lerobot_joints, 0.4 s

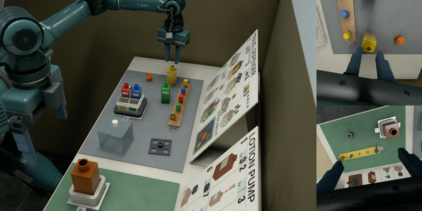R joints 155 37 -121 96 -41 99 -131, 371 -189 318, 0 0 -100, 0 100 0, 110. L joints 123 63 -122 73 -75 92 -97, 486 484 115, -1 -1 -100, -98 22 1, 28. Torso joints 261. Base. Camera 681 -582 743, -18 76 -62, 97 23 1
{"right_j1.pos": 154.9, "right_j2.pos": 37.0, "right_j3.pos": -121.2, "right_j4.pos": 96.4, "right_j5.pos": -40.9, "right_j6.pos": 99.4, "right_j7.pos": -130.9, "right_grip.pos": 100, "left_j1.pos": 122.7, "left_j2.pos": 62.8, "left_j3.pos": -122.3, "left_j4.pos": 72.7, "left_j5.pos": -75.2, "left_j6.pos": 92.3, "left_j7.pos": -96.7, "left_grip.pos": 25, "t1.pos": 260.7, "forward.pos": 0.0, "left.pos": 0.0, "turn_left.pos": 0.0}

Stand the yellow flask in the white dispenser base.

{"right_j1.pos": 154.8, "right_j2.pos": 37.0, "right_j3.pos": -121.2, "right_j4.pos": 96.3, "right_j5.pos": -40.9, "right_j6.pos": 99.4, "right_j7.pos": -131.0, "right_grip.pos": 100, "left_j1.pos": 121.6, "left_j2.pos": 63.1, "left_j3.pos": -122.4, "left_j4.pos": 73.4, "left_j5.pos": -75.6, "left_j6.pos": 90.8, "left_j7.pos": -96.3, "left_grip.pos": 25, "t1.pos": 260.6, "forward.pos": -0.2, "left.pos": 0.2, "turn_left.pos": 0.0}
